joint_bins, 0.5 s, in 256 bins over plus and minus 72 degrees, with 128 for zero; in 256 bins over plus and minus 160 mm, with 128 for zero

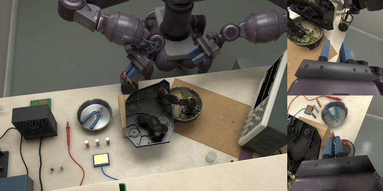R joints 103 88 -85 136 49 -108 -48, 588 -364 160, 39 -67 -64, -86 -50 0, 7. L joints 114 55 -87 127 -144 26 -120, 566 -92 195, 23 -85 -47, -96 -26 0, 30. Torso joints 127. Camera 1289 -452 1138, -51 11 -85, 17 99 3

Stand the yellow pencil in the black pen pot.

125 125 127 128 125 128 132 65 128 128 128 128 128 128 128 82 128
